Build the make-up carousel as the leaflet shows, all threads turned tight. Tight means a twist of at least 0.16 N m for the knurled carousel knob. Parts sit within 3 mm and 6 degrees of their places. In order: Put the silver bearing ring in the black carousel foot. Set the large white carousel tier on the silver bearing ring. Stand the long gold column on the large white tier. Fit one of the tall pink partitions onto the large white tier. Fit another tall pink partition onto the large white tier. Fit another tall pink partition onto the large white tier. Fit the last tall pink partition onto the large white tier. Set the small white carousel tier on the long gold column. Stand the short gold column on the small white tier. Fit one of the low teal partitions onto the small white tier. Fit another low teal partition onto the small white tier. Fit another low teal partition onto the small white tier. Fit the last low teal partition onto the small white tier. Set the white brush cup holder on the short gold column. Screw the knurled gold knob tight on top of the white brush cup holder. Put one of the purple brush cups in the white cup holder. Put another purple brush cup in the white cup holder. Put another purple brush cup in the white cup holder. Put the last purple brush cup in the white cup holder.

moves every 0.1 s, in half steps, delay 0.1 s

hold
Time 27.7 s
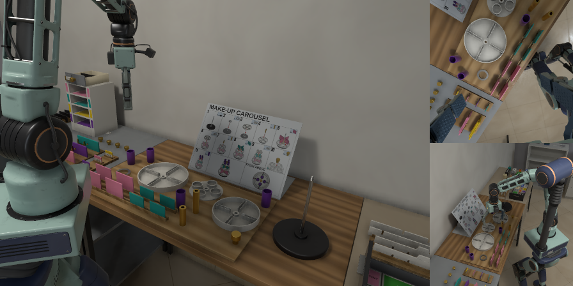C524 R432574493499600500525501403138e419476410

hold
hold
Re510500497
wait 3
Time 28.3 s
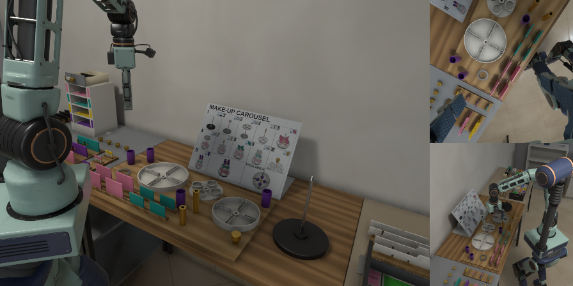C524 R432574493500600500525500403138e421476410

hold
hold
B501499500
B505495500
B512488500
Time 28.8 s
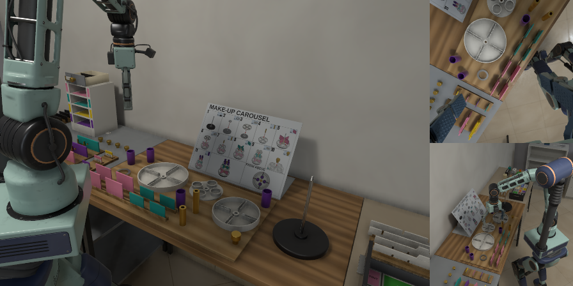C524 R432574493500600500525500403138e422476409

B520480500
B526474500
B528471500
B526473500
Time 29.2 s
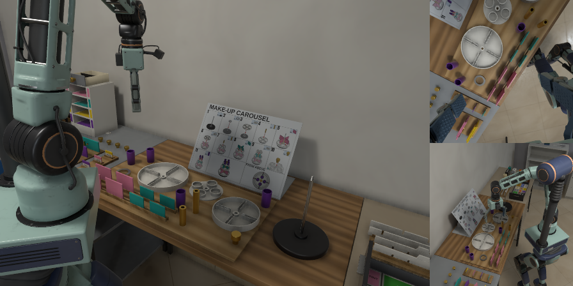C524 R443574486500600500525500403138e434476402

B521479500
B514487500
hold
hold
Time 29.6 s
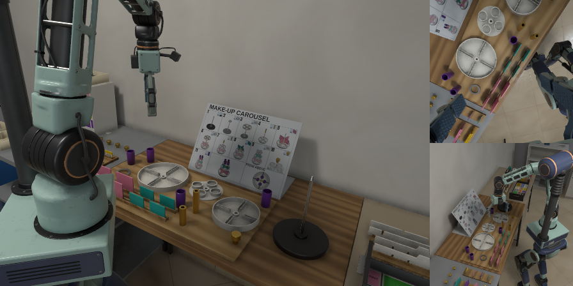C524 R454574480499600501525501403138e442476397

hold
hold
hold
hold
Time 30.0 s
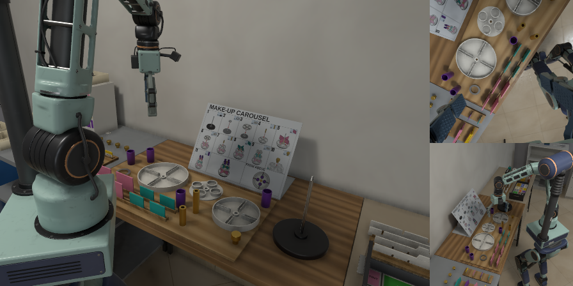C524 R453574480499600500525501403138e442476398

R496504502500498500460
R488522512502492495460
R476546525504486489460
R462568536506478484460
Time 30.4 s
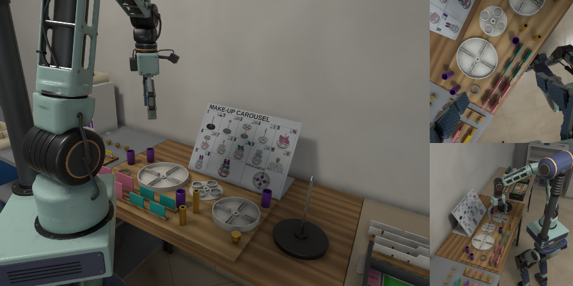C524 R450579483503600502530501405115e442477400

R455580544507472481463
R450584548508470480500
R448586549510470480500
R447584547513470481500
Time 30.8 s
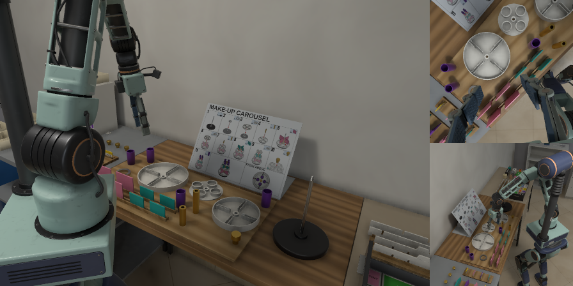C524 R440597493517598509550500413078e441481413

R446584548514470482500
R446582550514470482500
R448584549516470483500
R449584551517470485500
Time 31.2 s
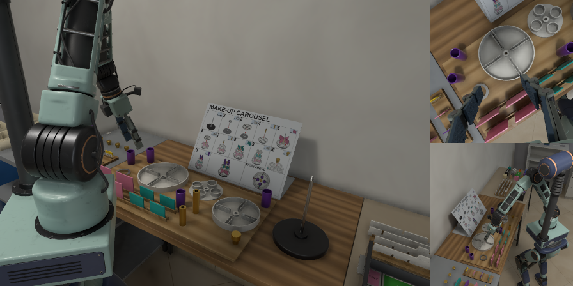C524 R428615503526594523568500426078e434489428

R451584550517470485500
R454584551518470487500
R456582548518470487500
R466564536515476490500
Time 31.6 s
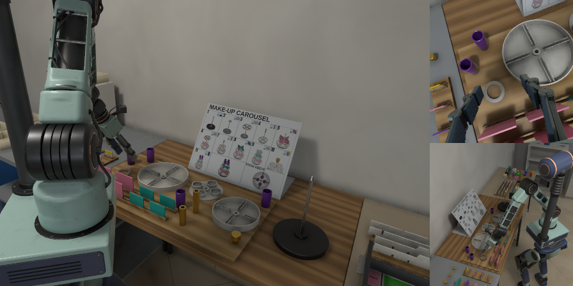C524 R418634514528587540582499443078e418501440

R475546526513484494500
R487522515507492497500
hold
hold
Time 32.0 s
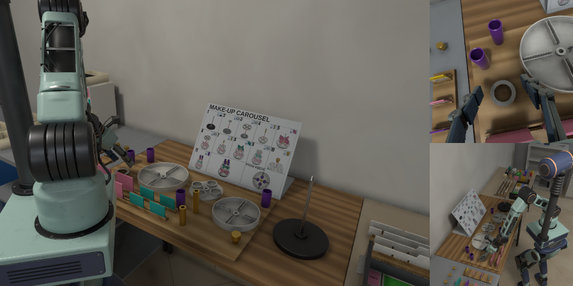C524 R414640517528584547586500449078e411506443

hold
R489500505
R479500508
R477498509
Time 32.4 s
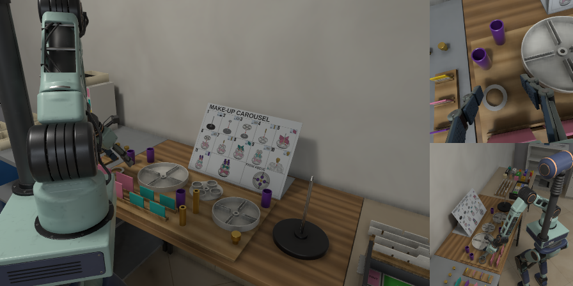C524 R412640518528584547586500449078e410506443

R481498507
hold
R496500502
hold
